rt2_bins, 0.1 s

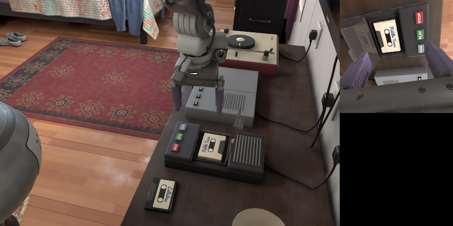R 544 -75 186, 7 -6 -100, -70 71 -9, 94. Camera 169 -595 645, 39 70 -60, 87 -50 -1

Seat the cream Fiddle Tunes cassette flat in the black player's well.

0 128 128 128 128 128 128 0
